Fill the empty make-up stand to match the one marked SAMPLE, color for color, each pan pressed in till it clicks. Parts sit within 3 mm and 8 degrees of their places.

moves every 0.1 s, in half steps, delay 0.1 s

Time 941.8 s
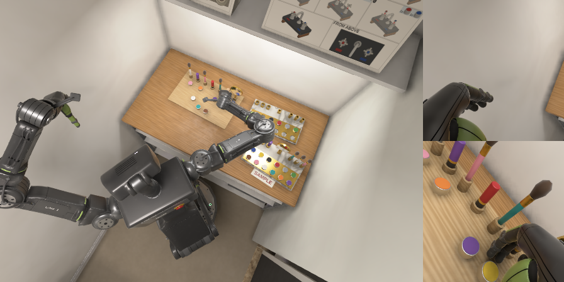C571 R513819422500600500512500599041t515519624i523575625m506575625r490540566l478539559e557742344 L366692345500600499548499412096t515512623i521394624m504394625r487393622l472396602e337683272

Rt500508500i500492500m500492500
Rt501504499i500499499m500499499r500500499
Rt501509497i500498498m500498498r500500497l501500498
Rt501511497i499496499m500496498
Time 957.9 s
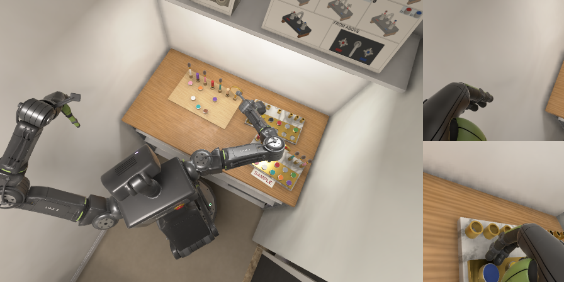C571 R564816403500600500587500550036t515521624i524571625m506573625r490542557l478541551e564740322 L366692345500600499548499412096t515512623i521394624m504394625r487393622l472396602e337683272

Rt500499500r500499506l501498504
R497486497501498502500l501498503
R495472495499498502500r500501503l501499503
R484472488494500508500r500500502
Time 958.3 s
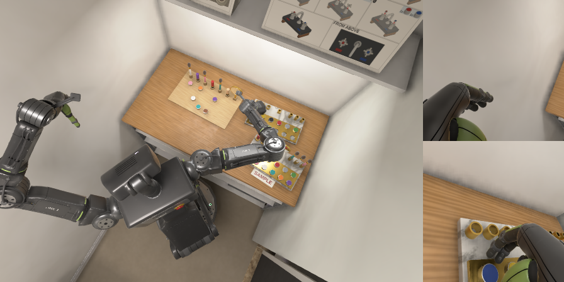C571 R564815403500600500586500551041t515519624i524574625m506575626r490540563l479539556e565740322 L366692345500600499548499412096t515512623i521394624m504394625r487393622l472396602e337683272

R469482477490500517500r500500502
R472496479491500515500l500500501
R484510488496500507500l500500501
R495518495l500500501
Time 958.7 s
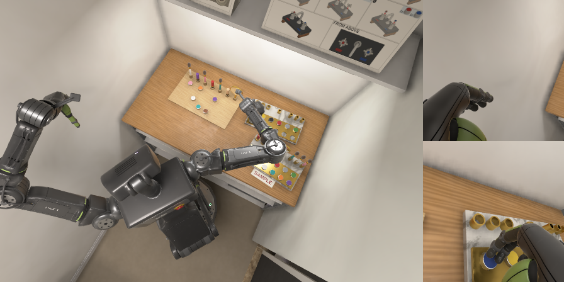C571 R559812399491599495586511550041t515519624i524574625m506575626r490540566l479539559e565739319 L366692345500600500548499412096t515512623i521394624m504394625r487393622l472396602e337683272

R497518497499500502500
R497518497
Ri500502501
Rm501502501
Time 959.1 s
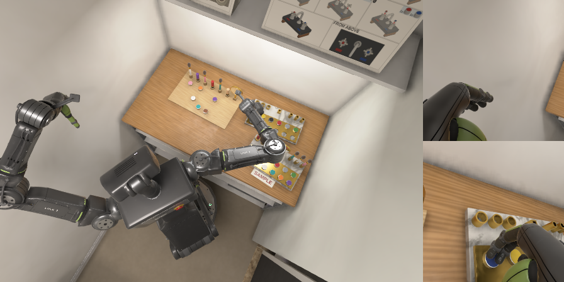C571 R559814399491599495586511550040t515519624i524573624m506573625r490540566l479539559e565739320 L366692344500600500548500412096t515512623i521394624m504394625r487393622l472396602e337683272

Ri500503501
hold
R497506497m501503501
R497494497i500504502
R477486500498496501500m500502501e502506499
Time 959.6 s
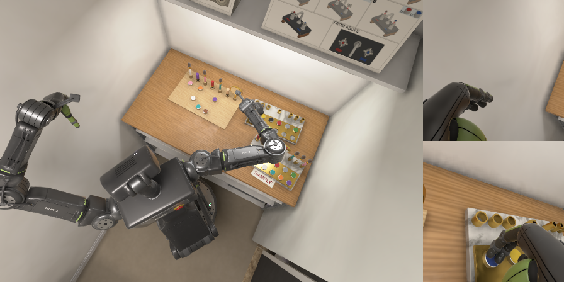C571 R558813399490599495586511550041t515519624i524574625m507575625r490540566l479539559e565739320 L366692344500600500548500412096t515512623i521394624m504394625r487393622l472396602e337683272

R448482506502490499500
R418482511503482497500i500498499m499499500
R405486517503478495500
R401492526503476495500
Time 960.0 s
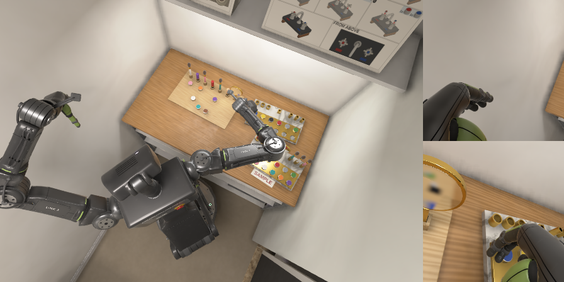C571 R546811401492600495580509559042t515519624i524576626m506576626r490540566l479539559e564740322 L366692345500600499548499412096t515512623i521394624m504394625r487393622l472396602e337683272

R403498534503474497500
R407502539505474497500
R410504544505474497500
R414504550505476497500
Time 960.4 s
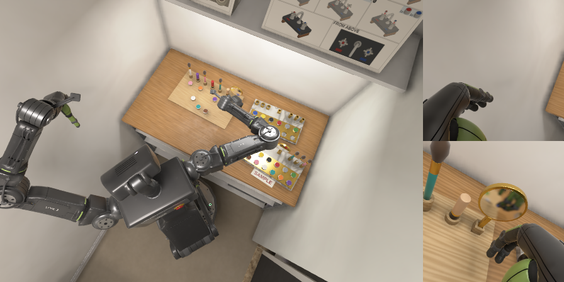C571 R526811409496600497568505573041t515519624i524575625m506575626r490540566l479539559e561740335 L366692345500600499548499412096t515512623i521394624m504394625r487393622l472396602e337683272

R417506555505476497500
R424506557503476497500
R434506557503478497500
R450504544503486497500
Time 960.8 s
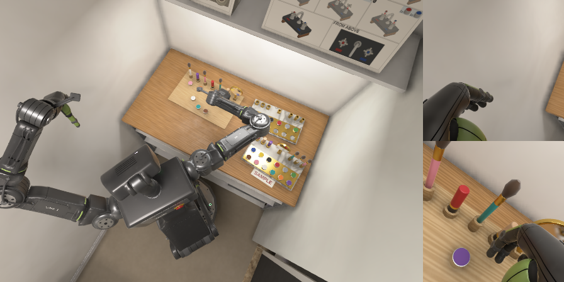C571 R509813422499600498554502584041t515519624i524575625m506575626r490540566l479539559e552742351 L366692345500600499548499412096t515512623i521394624m504394625r487393622l472396602e337683272

R468502529504494499500
R485498514
Re494494510
R499498496500500500500
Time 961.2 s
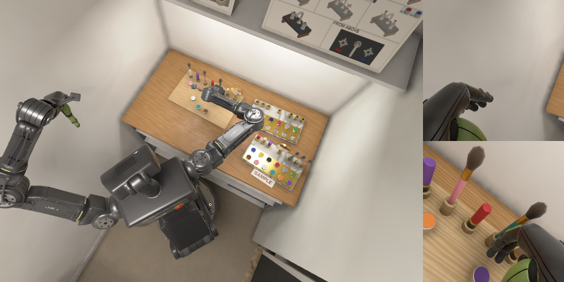C571 R503814428500600500550500586041t515519624i524575625m506575626r490540566l479539559e547743358 L366692345500600499548499412096t515512623i521394624m504394625r487393622l472396602e337683272

hold
hold
R497506497
R495518497
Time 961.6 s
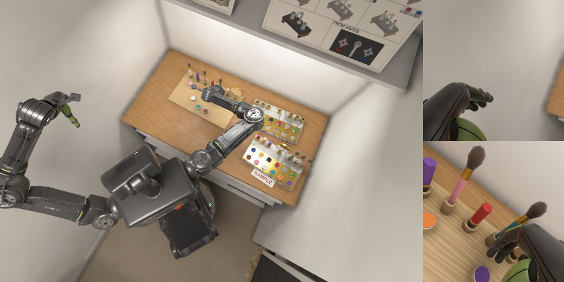C571 R503814428500600500550500587041t515519624i524575625m506575626r490540566l479539559e547742359 L366692345500600499548499412096t515512623i521394624m504394625r487393622l472396602e337683272

R495524497
R497520497
R499510496
hold
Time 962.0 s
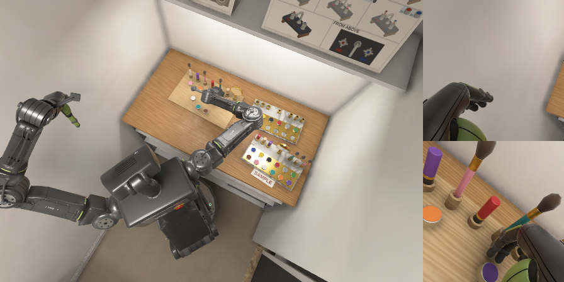C571 R503819428500600500550500587041t515519624i524575625m506575626r490540566l479539559e545743360 L366692345500600499548499412096t515512623i521394624m504394625r487393622l472396602e337683272

hold
Rt500508500i500492500m500491500
Rt500511500i500488500m500487500
Rt500511500i500489500
Rt500503500
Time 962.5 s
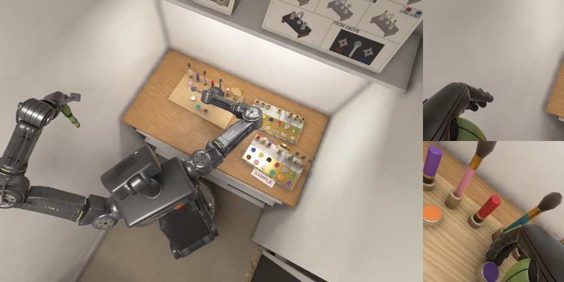C571 R503819428500600500550500587029t515525624i524568626m506568626r490540566l479539559e545744360 L366692345500600499548499412096t515512623i521394624m504394625r487393622l472396602e337683272

Ri500500499m500498498
Rt501507498i499498499m500496498r500500498l500501499
Rt501512497i499497499m500495498r500500497l501500497
Rm500495498l501501497
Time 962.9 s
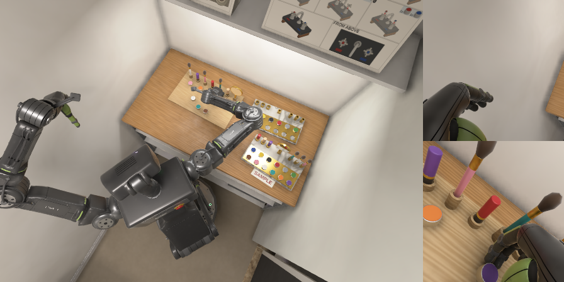C571 R503819428500600500550500587025t515525625i524565625m506565625r490540566l479539559e545743360 L366692345500600499548499412096t515512623i521394624m504394625r487393622l472396602e337683272

R499494498t501511497i499494498m500493497r500500497
R501482496m500492497r500500497l501500498
R508468490l500500498
R530456473t500509498i500496499m500495498r500500497l500500498
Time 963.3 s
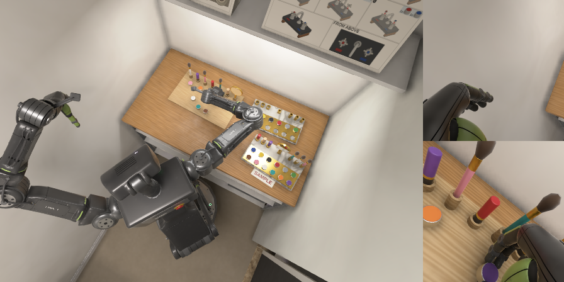C571 R503818428500600500550500587023t515527624i524564625m506565625r490540562l479540556e546743360 L366692345500600499548499412096t515512623i521394624m504394625r487393622l472396602e337683272

R552452455500498500500t500508498i500497500m500496499l500500498
R570462442t500509498m500495499r500501497l500501498
R580478435t500510498i499496499l500501498
R582490435500498500500t500511498i499495499m500493498r500501498
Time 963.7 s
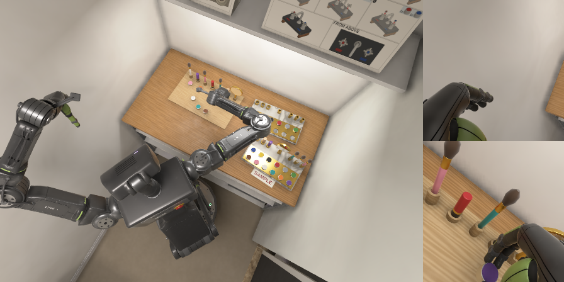C571 R513810420500600500549500587024t515526624i524565625m506565626r490540559l479540553e555741347 L366692345500600499548499412096t515512623i521394624m504394625r487393622l472396602e337683272

R583494437r500501498l500501499e542494400
R585496438498498501500l500501499e533496398
R586496440498498501500r499501499e526496394
R586496442500498500500e517492398
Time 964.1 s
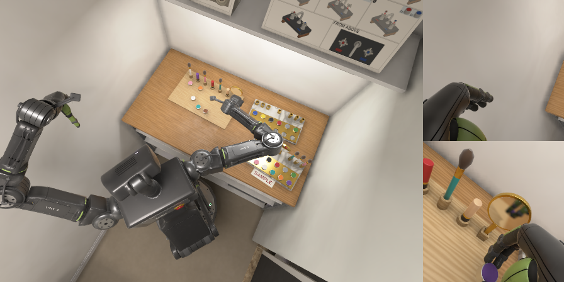C571 R531808406500600500548500587023t515526624i524564626m506565626r490542556l478541551e564740325 L366692345500600499548499412096t515512623i521394624m504394625r487393622l472396602e337683272

R588496442499498498500e510488398
R590496443499498498500
R589496445500498500500t500512497r500501500
R590496447
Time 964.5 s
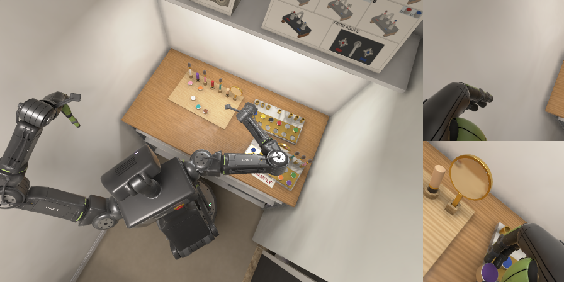C571 R550808394500600500547500588023t515526624i524564626m506565626r490542556l478542551e566738304 L366692345500600499548499412096t515512623i521394624m504394625r487393622l472396602e337683272

R592494449500498500500
R592494451e488476447
R591496453500498500500e488478456
R592498455500498500500e489478468
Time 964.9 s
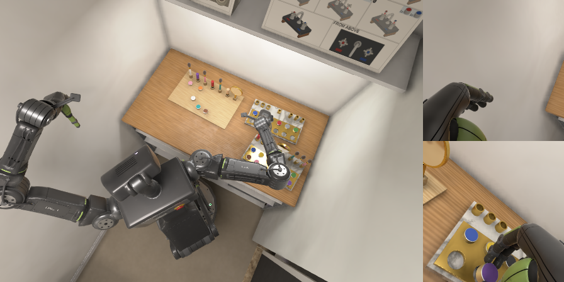C571 R570807382500600500546500589023t515527624i524564626m506565626r490543556l478542551e564732289 L366692345500600500548499412096t515512623i521394624m504394625r487393622l472396602e337683272

R594496455500498500500e491480475
R594494457500498500500e493488483
R593496459e499514488
R594500463500496500500
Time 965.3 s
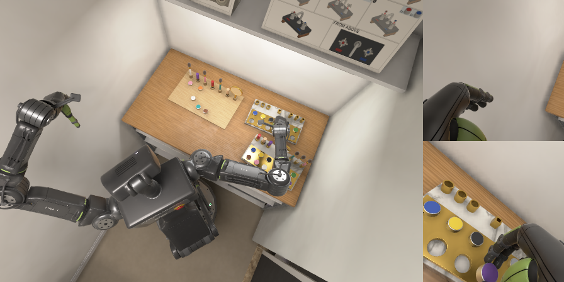C571 R591807372500600500545500589023t515527624i524564626m506565626r490543556l478542551e562728284 L366692344500600500548500412096t515512623i521394624m504394625r487393622l472396602e337683272

R594504463
R586516467
R570524473
R542526485
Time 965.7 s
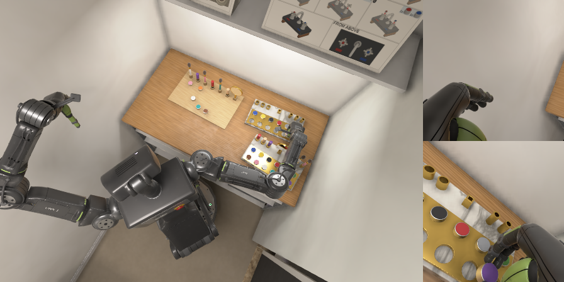C571 R609808365499600500544501590023t515527624i524564626m506565626r490543556l478542551e562738282 L366692344500600500548500412096t515512623i521394624m504394625r487393622l472396602e337683272

R517522495
R502510499
R498500501501500498500
hold
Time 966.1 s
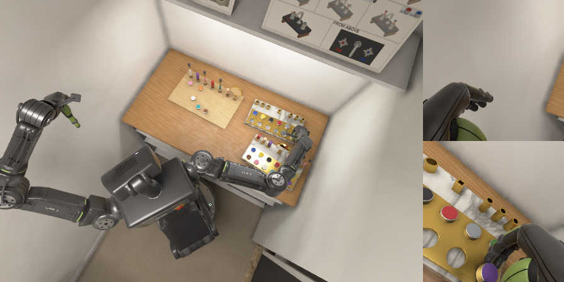C571 R617813362499600500543501590023t515527624i524564626m506565626r490543556l478542551e563744284 L366692344500600500548500412096t515512623i521394624m504394625r487393622l472396602e337683272

hold
hold
hold
R497498503
hold
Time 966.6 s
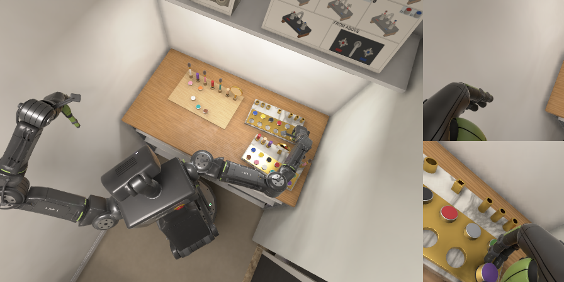C571 R617813362500600500543500590023t515527624i524564626m506565626r490543556l478542551e562744284 L366692344500600500548500412096t515512623i521394624m504394625r487393622l472396602e337683272

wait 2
R498498501
R501498502
R501500502
R500504500
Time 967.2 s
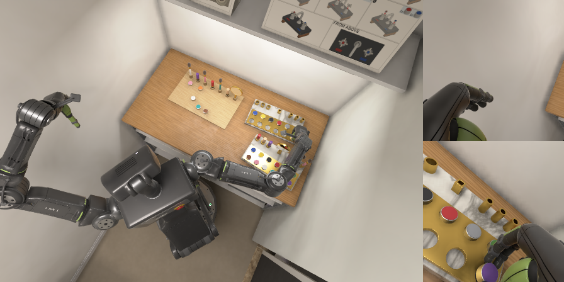C571 R617814362500600500543500590023t515527624i524564626m506565626r490543556l478542551e563744284 L366692344500600500548500412096t515512623i521394624m504394625r487393622l472396602e337683272

R498506501
R498506501
R498504501
R498502501
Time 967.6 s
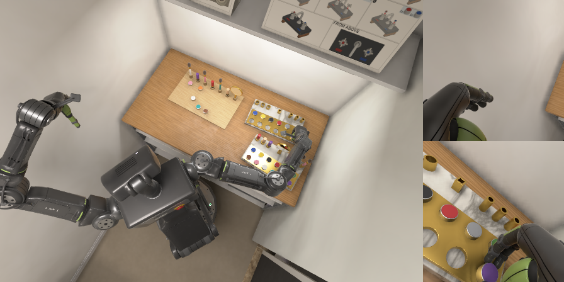C571 R618815362500600500543500590023t515527624i524564626m506565626r490543556l478542551e563745285 L366692344500600500548500412096t515512623i521394624m504394625r487393622l472396602e337683272

hold
hold
Rt500510498
Rt500505499i500498499m500497499
Rt500499500i500501500m500501500
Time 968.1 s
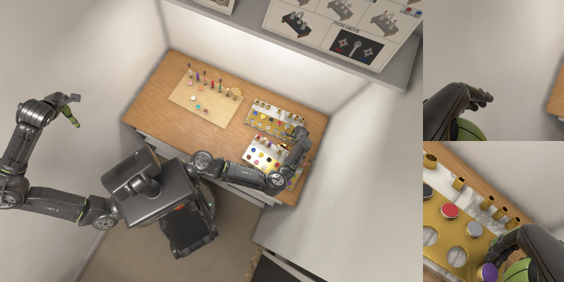C571 R618816362500600500543500590023t515526624i524564626m506565626r490543556l478542551e563746285 L366692344500600500548500412096t515512623i521394624m504394625r487393622l472396602e337683272

Rt500498500i500503500m500503500
Rt500496500i500505500m500505500
Rt500491500i500510500m500510500r500498502l500499501
Rt500493500i500508500m500508500r500499504l500499503
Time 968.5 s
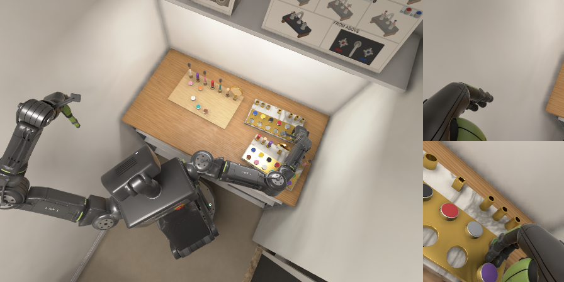C571 R618816363500600500543500590029t515524625i524567626m506568626r490543556l478542551e563746285 L366692344500600500548500412096t515512623i521394624m504394625r487393622l472396602e337683272

Rt500497500m500504499r500497505l500499503
Rr500499506l501499506
Rm500502500l501499505
Rt500501500m500502500r500501503
